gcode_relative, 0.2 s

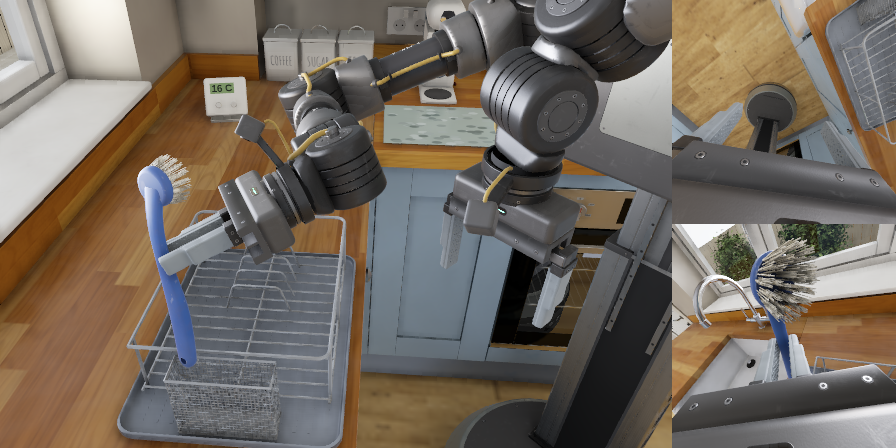R 712 -265 262, 91 -29 -30, -34 -93 -12, 15. L 456 -39 229, 0 0 -100, 0 -100 0, 110. Camera 863 176 613, -53 -62 -58, -76 65 0

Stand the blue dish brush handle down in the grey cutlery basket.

T1 G91 G1 X0.6 Y0.1 Z-25.3 A0.0 B0.0 C0.0 S0.5
